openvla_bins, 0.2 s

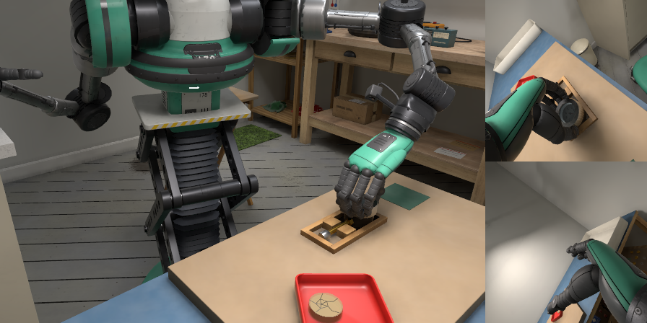R -363 -123 621, 92 7 -38, -37 35 -86, 96, tips 15 -12 123, 21 106 124, 4 106 125, -13 107 122, -28 104 102. L 210 73 731, -1 91 42, 87 -20 45, 50, tips 14 -13 124, 21 -79 125, 3 -78 125, -12 -71 122, -28 -73 109. Base. Camera 1248, 1 -91 -41

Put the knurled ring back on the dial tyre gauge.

128 128 128 128 128 128 255 128 128 128 128 128 128 128 128 128 128 128 128 128 128 128 128 128 128 126 200 161 95 128 128 128 128 128 128 128 128 128 128 128 128 128 128 128 128 128 128
